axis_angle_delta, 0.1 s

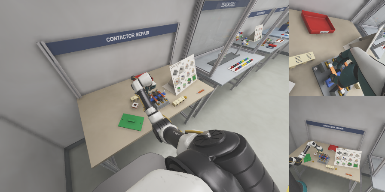R 550 -384 154, 1 0 -100, 60 -80 0, 22, tips 15 29 124, 23 65 126, 6 66 125, -10 40 66, -22 39 60. Base. Head -32 46. Camera 61 -46 709, 59 -36 -72, -52 -85 0

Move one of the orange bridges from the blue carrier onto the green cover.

position: -1.7 -1.0 0.0; rotation: 0.01 0.01 -1.00 9.5; gripper: 2.2; thumb: 0.0 0.0 0.0; index: 0.0 0.0 0.0; middle: 0.0 0.0 0.0; ring: 0.0 0.0 0.0; little: 0.1 0.0 -0.1
base: 0.0 0.0 0.0
